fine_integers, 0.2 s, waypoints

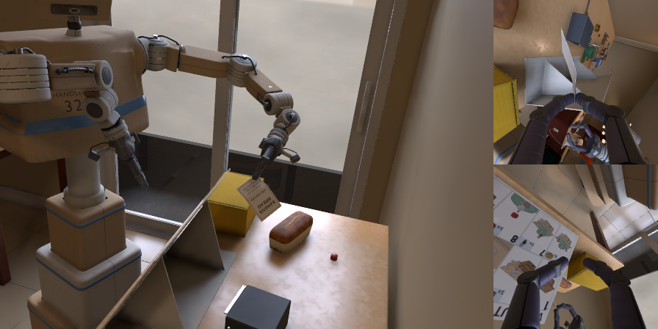R 303 -25 1072, 22 34 -91, -84 54 0, 22, tips 0 -19 146, 0 19 147. L 514 196 1079, 16 -89 -42, 44 -32 84, 0, tips 0 7 145, 0 -7 146. Base. Camera 1098 -733 1628, -50 75 -42, 81 58 8
30321,-2469,107238,-13225,24224,2770,2197,0,-1949,14602,0,1908,14665,51382,19569,107876,19318,5574,-1309,0,0,660,14515,0,-697,14568,0,0,0

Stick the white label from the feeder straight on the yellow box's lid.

30398,-2527,107199,-13218,24234,2793,2232,0,-1991,14566,0,1942,14675,51453,19496,107832,19333,5593,-1338,0,0,421,14385,0,-297,14384,-1719,312,313
